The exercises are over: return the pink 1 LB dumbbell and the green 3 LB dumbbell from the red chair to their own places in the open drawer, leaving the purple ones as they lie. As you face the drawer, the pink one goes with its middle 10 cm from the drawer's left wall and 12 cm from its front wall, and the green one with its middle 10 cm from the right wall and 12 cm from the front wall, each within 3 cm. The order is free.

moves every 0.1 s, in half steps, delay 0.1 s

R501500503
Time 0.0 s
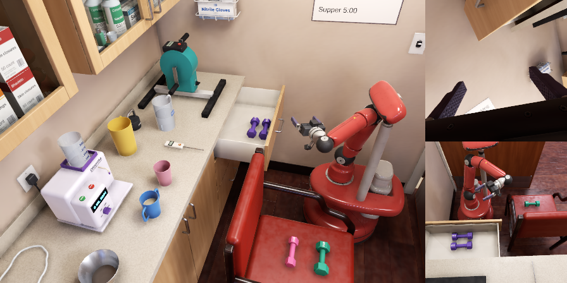C541 R597757579481507598403482482110e681752570

hold
R499502502497498501500
R496504502492496502500
R491508504487494502500
R486512503483492501500e492494521
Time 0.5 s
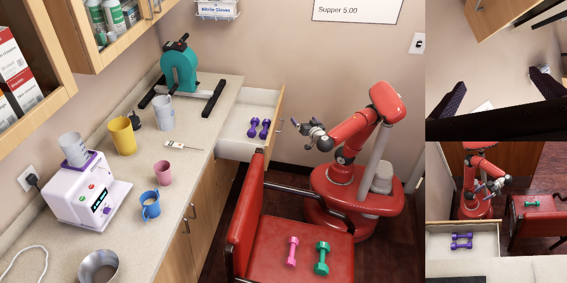C541 R596758579478511597404480481110e681751571

R481518500476488502500e490494529
R476522497471486501500e488494532
R472526493468484502500e486494531
R466532487466484503500e482492531
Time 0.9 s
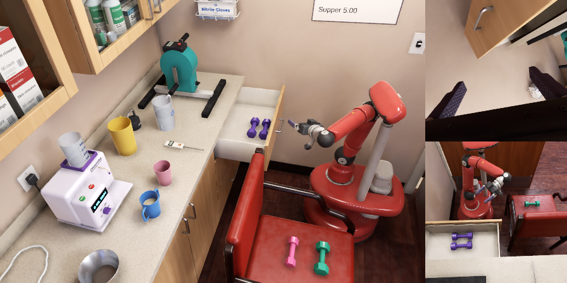C541 R591763578469529591406475476110e679750576

R463538480464484502500e477494531
R461540472462484501500e471496529
R460542462461484500500e467496527
R460544453459486499500e466496522
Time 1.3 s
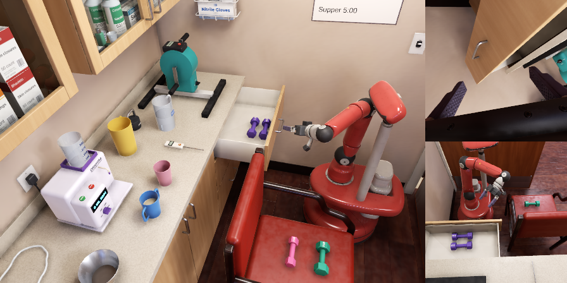C541 R583771572460551576409468473110e674749582

R463546445460486497500e465498516
R466546440463488496500e463500511
R469544435464488497500e464502506
R474540434467490497500
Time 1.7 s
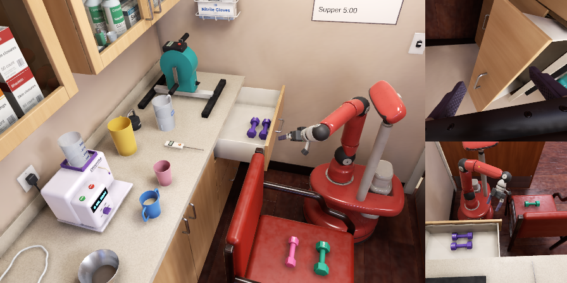C541 R576780560455570556411463475110e667749585

R480536432470492496500
R483534439473494495500
R487530443476494497500
R492524451480496498500e484502488
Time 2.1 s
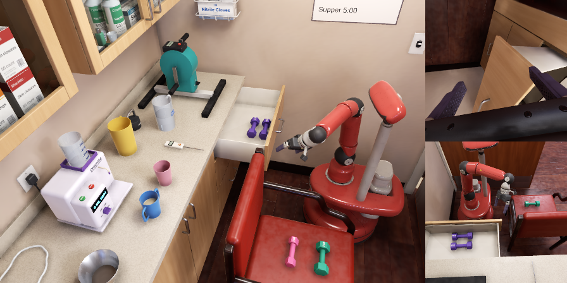C541 R572788546455580540411461478110e660750584

R495518457485498498500
R496514463488498497500
R499510478491498499500
R500502493
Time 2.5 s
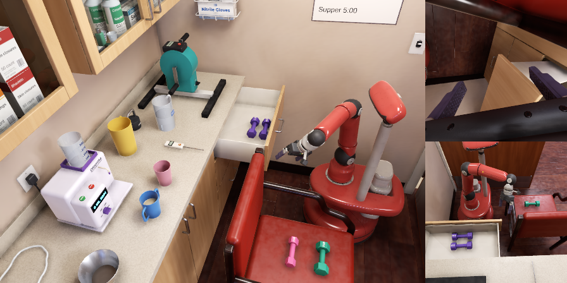C541 R571791539456584532410461480110e658750582

hold
hold
R502500501
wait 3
R503498502
hold
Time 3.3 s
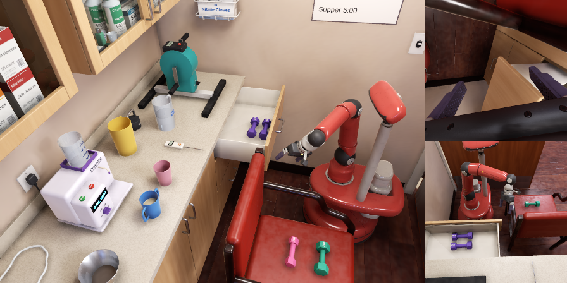C541 R571791539456584531410460480110e658750582

hold
hold
R500504484497502498490
R499512462494502499500
R495524434485502498500
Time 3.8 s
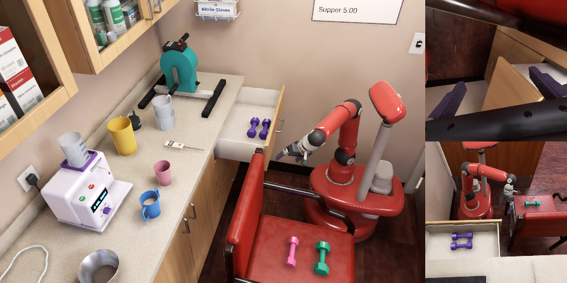C541 R571792537457585531410461481100e656750581

R496530414476504497500
R494538401469506498500
R494540394465506500500
R494544394462506501500
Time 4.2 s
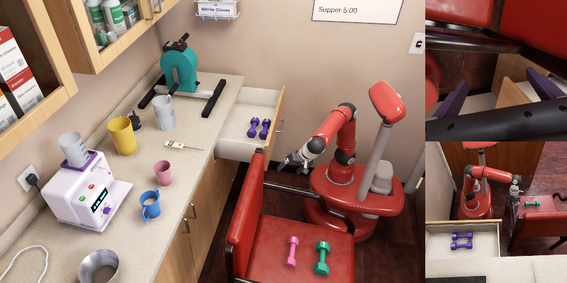C541 R570799518459589517409460491100e648753576

R493548395461508500500e470514468
R492554397463510496500
R493558398465510496500
R495562404467510492500
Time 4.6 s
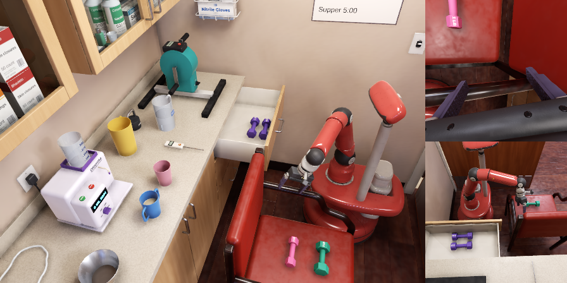C541 R568809497461592496408461507100e641756570

R496566409468512490500
R495574418471512485500
R497584426475510480500
R497592435477510479500
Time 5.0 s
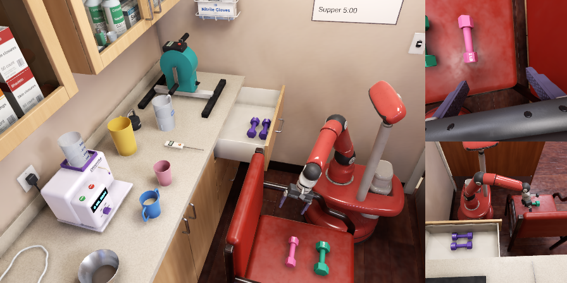C541 R567824478468593480407472522100e632762563

R498594445477510479500
R497594454476508481500
R496588463473506484500
R499570471472502488500
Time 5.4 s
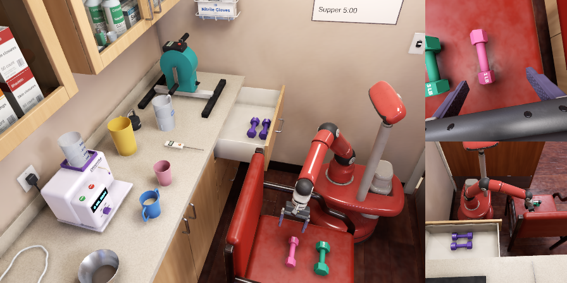C541 R566843467479592467406490531100e622769559

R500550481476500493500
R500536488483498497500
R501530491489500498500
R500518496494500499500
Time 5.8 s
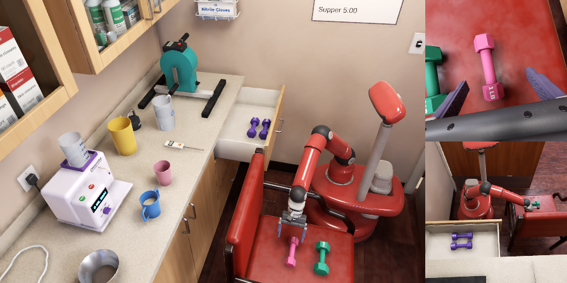C541 R566854463484587454405500532100e617772561

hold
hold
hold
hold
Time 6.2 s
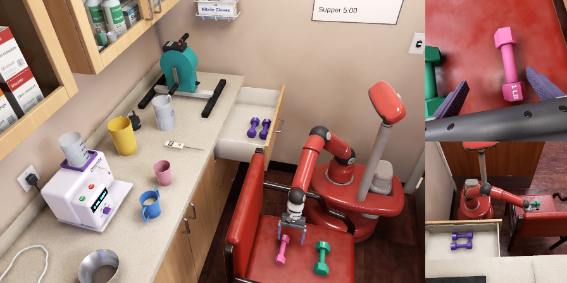C541 R566856463484587453405501532100e616773561

R488496493502500501500
R475494483503502499500
R463506476505504499500
R462520475505506499500
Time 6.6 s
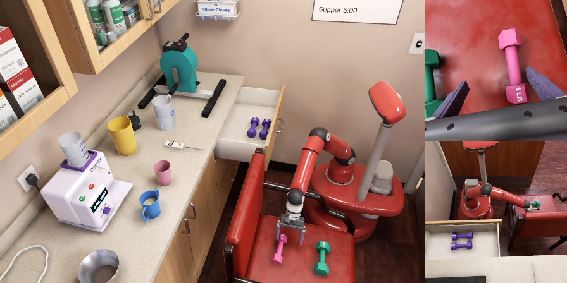C541 R562855460485587454406501533100e614776557

R474538482504506500500
R486544492503504499500
R496542500
R499536502
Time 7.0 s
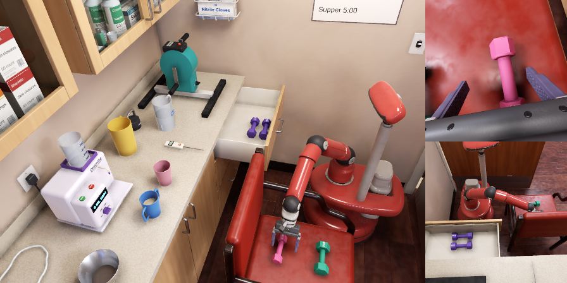C541 R557863457484589457407501536100e611782552

R502526501
R502516501
R502508501
hold
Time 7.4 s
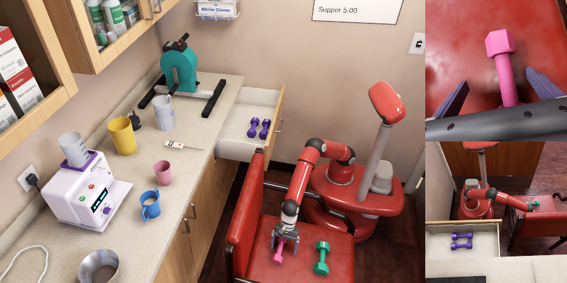C541 R557869457484589457407500536100e610784551

hold
hold
R492498505502502501500
R483498509503504499500
R480498509
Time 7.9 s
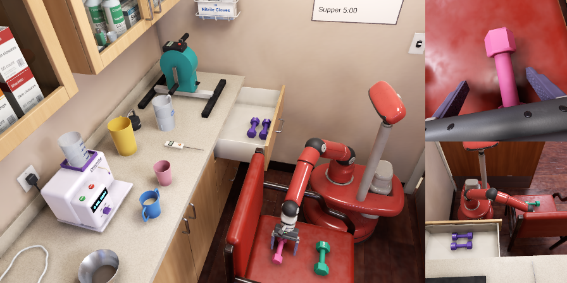C541 R556869458483589458407500537100e609784551

R486498508
R492496505500502500500
hold
hold
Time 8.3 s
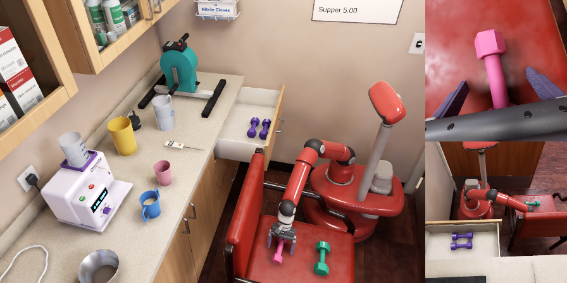C541 R553869459483590459408501539100e609785551

hold
R502498501500500500460
R502498501500500500460
R502498501500500500460
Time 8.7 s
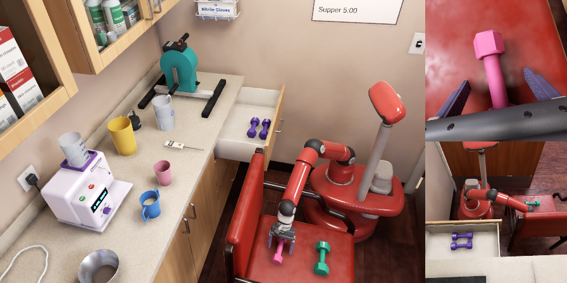C541 R553869459483590459408501539078e609785551

R502498501500500500460
R502498501499500502460
R502498501499500502460
R502496501502500501465
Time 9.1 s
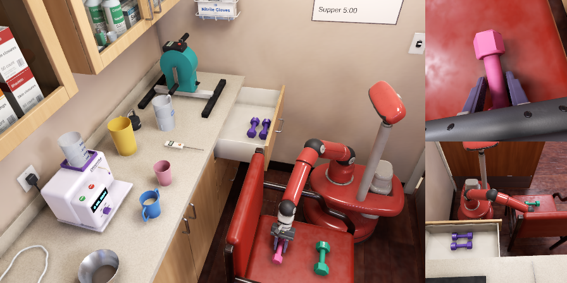C541 R553869459483589459408500539025e609785551

hold
R503486499
R502466501
R502432504
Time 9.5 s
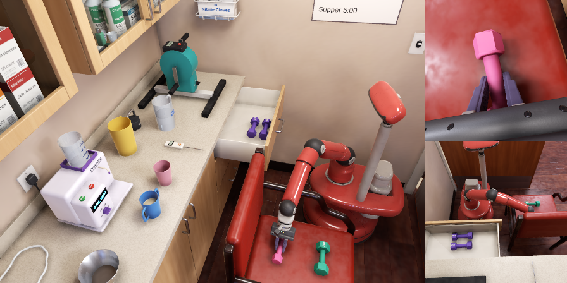C541 R553867459483590460408500539025e609784551

R504404509
R508388519500500504500
R509382528500502507500
R512382538502504508500
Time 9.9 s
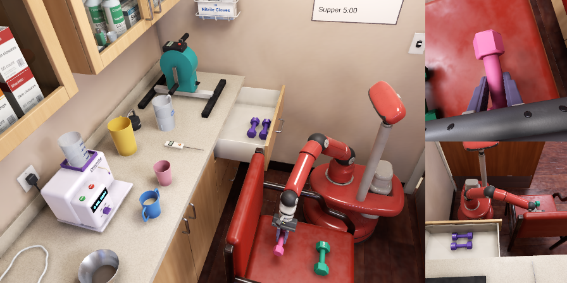C541 R554847462481590460408498539025e615776556

R515386546502504508500
R518392552502504508500
R520396561502502508500
R525402568502502508500
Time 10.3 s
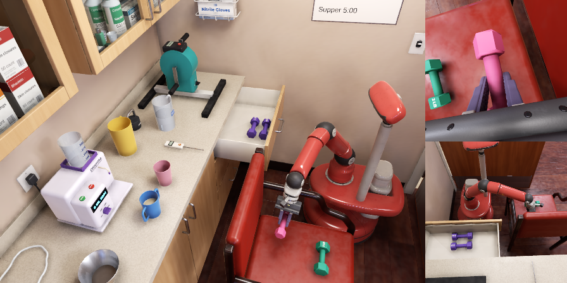C541 R558825473475589462409492541025e626765564

R526406574502502508500
R527410579
R527414584504500505500
R527418588504500505500
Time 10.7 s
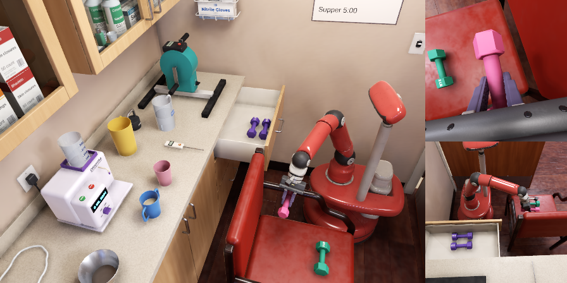C541 R563807489471589464410487542025e639756575

R528422589504500505500
R528426594502500504500
R527428595505500503500
R524430600506500501500
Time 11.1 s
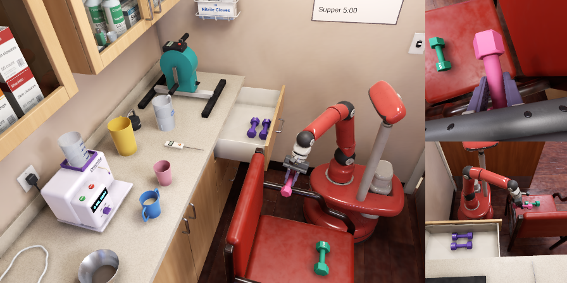C541 R568792507468589466410483541025e653751583

R521434601506500501500
R515436604
R509438606503500502500
R498442608506502501500
